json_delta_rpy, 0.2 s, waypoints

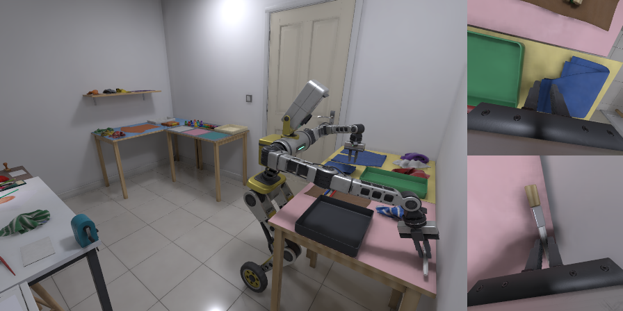R 712 -207 794, 40 1 -91, 91 3 40, 12. L 296 393 882, 0 0 -100, -100 0 0, 21. Base. Camera 621 -1159 1429, -62 71 -34, 76 65 -2

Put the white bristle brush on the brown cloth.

{"right": {"position": {"x": -29.1, "y": 5.6, "z": 33.0}, "rotation": {"roll": 0.0, "pitch": -1.0, "yaw": -0.2}, "grip": 0.09}, "left": {"position": {"x": 0.1, "y": 0.0, "z": 0.2}}, "base": {"forward": 0.1, "left": 0.0, "turn_left": 0.0}}
